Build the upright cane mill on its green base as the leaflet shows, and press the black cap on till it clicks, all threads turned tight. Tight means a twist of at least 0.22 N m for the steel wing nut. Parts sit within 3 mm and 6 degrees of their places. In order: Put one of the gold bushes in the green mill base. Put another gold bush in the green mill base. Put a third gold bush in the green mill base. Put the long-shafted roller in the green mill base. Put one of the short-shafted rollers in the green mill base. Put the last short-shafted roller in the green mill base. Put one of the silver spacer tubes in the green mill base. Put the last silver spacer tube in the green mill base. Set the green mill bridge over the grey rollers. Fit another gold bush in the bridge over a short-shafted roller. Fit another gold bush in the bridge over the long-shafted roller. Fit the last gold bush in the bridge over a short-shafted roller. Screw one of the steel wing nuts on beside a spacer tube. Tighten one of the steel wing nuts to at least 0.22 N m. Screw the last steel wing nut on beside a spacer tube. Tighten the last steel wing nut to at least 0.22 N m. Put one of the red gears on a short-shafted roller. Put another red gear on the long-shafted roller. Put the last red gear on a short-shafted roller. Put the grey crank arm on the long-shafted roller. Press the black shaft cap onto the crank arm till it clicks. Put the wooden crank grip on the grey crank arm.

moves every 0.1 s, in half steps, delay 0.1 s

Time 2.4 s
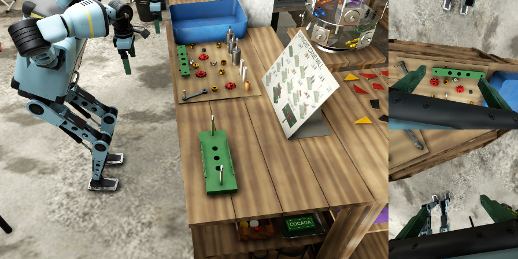C545 R428680525501600500497500400110e366623479 L449691617500600501503499600110e422647688

hold
R500494500 L500494500e503506501
R500480500e495478504 L500480500e508510498
R498462501499500498500e490458507 L498462501499500498500e509504496
R498450501e488448508 L498448501e506492493
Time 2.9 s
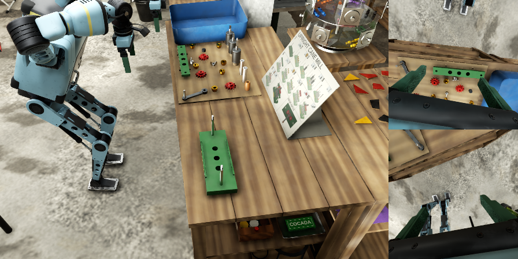C545 R428676525502600500497500400110e365619480 L449686617500600501503499600110e423648688

R498444501e488446508 L498444501e502482490
R499448498500500500500e490450507 L500450500502500499500e499476489
R499456498e492452506 L500456500e496472491
R500464500e494454505 L500462500e493472494
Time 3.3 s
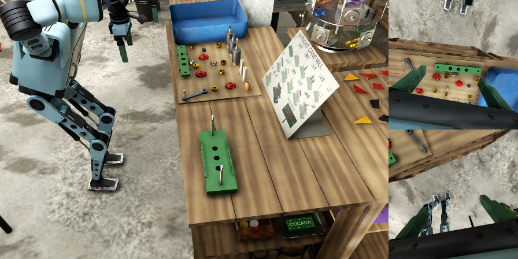C545 R428665525502600500498500400110e363607481 L448675617501600501503499600110e422643686

R500464500e495454504 L500464500e491472495
R500462500e496452506 L500462500e490470493
R502468499e499452507 L502470499e490474493
R503486501501500502500e503460507 L502488499499500503500e490486493
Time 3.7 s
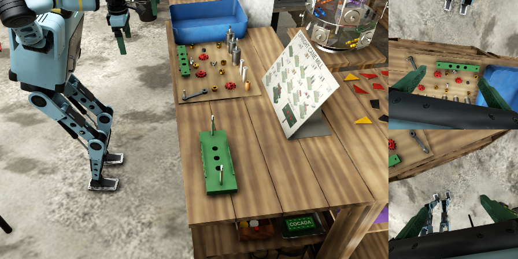C545 R428657525502600500498500400110e362597483 L448667617501600501503499600110e420637684

R504502500 L503504501e497502497
L503508501
R500502500
hold
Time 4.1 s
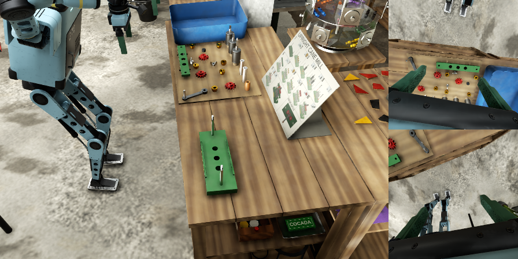C545 R429658525501600500498500400110e363595483 L449668617500600501503499600110e420638684

R498496501500500500500
B501499499
B504497496
L502500499 B508493491
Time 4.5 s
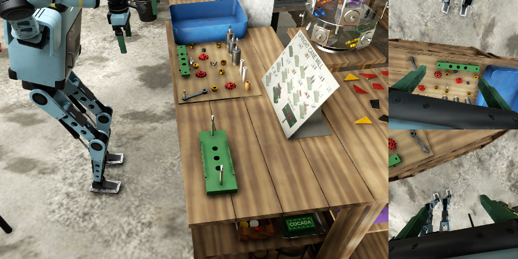C545 R428657524501600500497500400110e363595483 L449667616500600500503500600110e421637683

B514488484
B519483478
B524479473
B528476469
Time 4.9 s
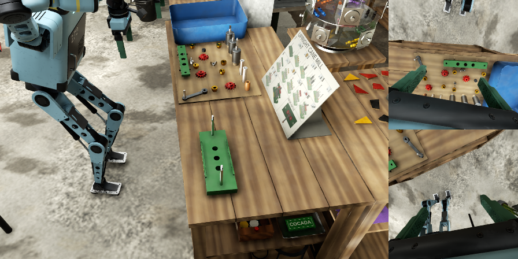C545 R431657511501600500491500400110e363595474 L457667602500600500509500600110e433637670

B531472464
B535469460
B538466457
B540464454
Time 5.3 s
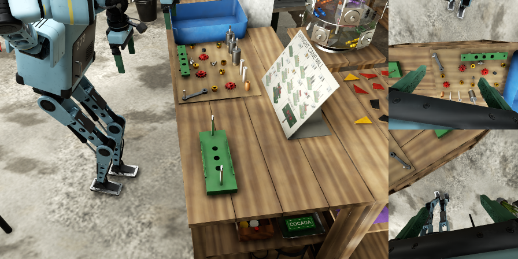C545 R434657486501600500480500402110e362595457 L470667573500600500521500598110e454637644

B542461451
B543460450
B543460449
B544459448
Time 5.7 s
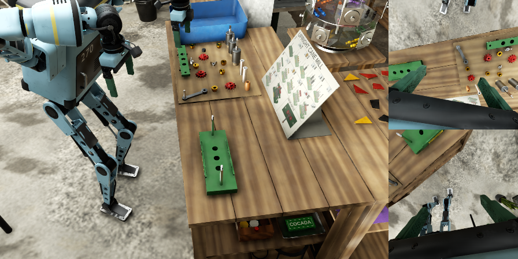C545 R433657454501600500465500406110e357595436 L482667534500600501535499594110e476637607

B544460449
B543461450
B541462452
L498498501500500500500 B540464454
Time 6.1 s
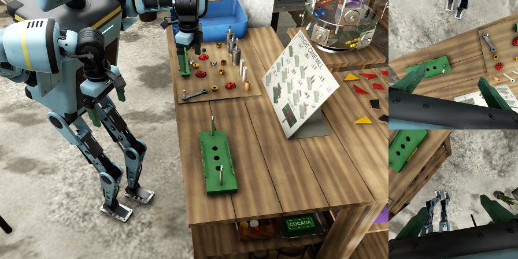C545 R427657422501600500451501413110e350595415 L488668493500600501549499587110e493637566

L498498501 B537467457
B534469460
L499500503 B530472465
B527476470
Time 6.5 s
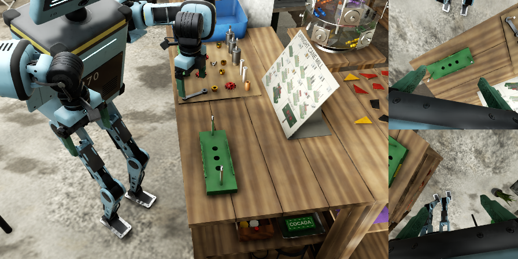C545 R419657397501600500441501419110e341595400 L488668461500600501559499581110e502637533

R497498503 B523481474
B518485479
B513489485
B508493491
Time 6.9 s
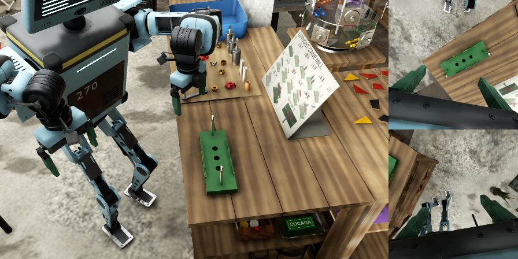C545 R413657384501600500436501423110e336595392 L486668443500600501564499577110e505637514

hold
hold
hold
hold
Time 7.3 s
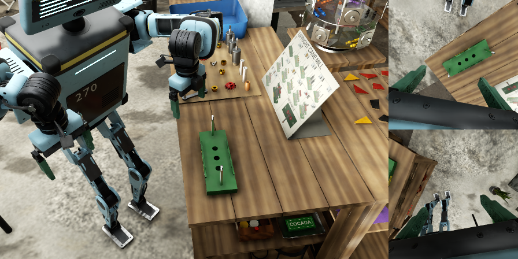C545 R413657384501600500436500423110e336595391 L486667443500600501564499577110e505637513

hold
hold
hold
hold
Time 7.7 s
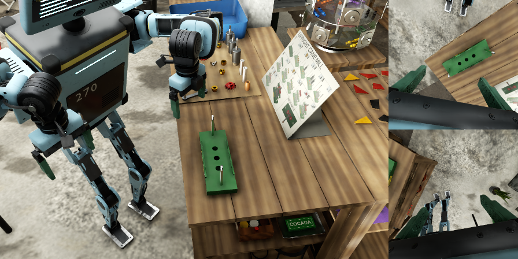C545 R413657383501600500436500423110e336595391 L486667442500600501564499577110e505637513

L514514525500494500460e513492532
L529530548500488500460e524484566
L541542569500482500460e530492588
L547550582500478500500e530512594
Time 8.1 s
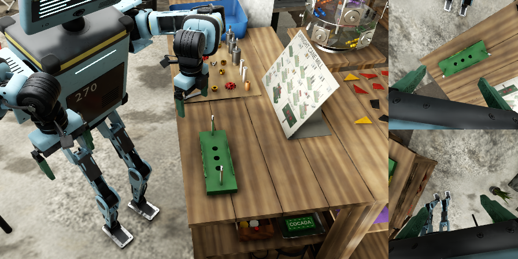C545 R413657383501600500436501423110e336595391 L491673451500600501558499581110e509636524

L549552587500478500500e528528597
L548554588500478500500e521532598
L546552589500478500460
L540554592500476500460
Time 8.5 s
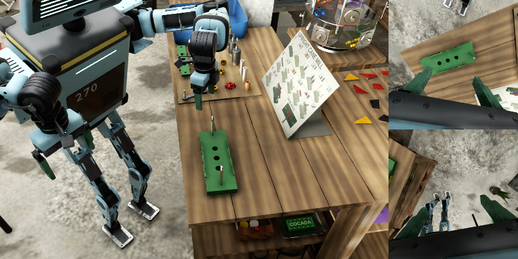C545 R413657383501600500436501423110e336595391 L501684470500600500544500590071e514642545

L536554591500476500473
L534552592501478502500
L533552595500478500500
L530552594500476500500
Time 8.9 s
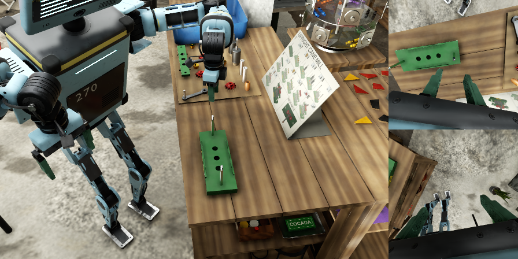C545 R413657383501600500436501423110e336595391 L509696490500600499528500596044e512649567

L527554596502476499500
L522554595502478499500
L519552597500478500500
L515552599500476500500
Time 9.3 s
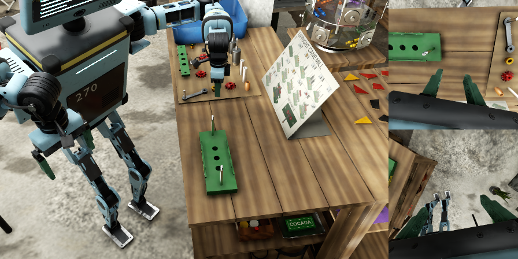C545 R413657383501600500436501423110e336595391 L513707511500600500511500599044e504653588

L511552601500476500500
L509552600500478500500
L508552598500478500500
L504554599500476500500
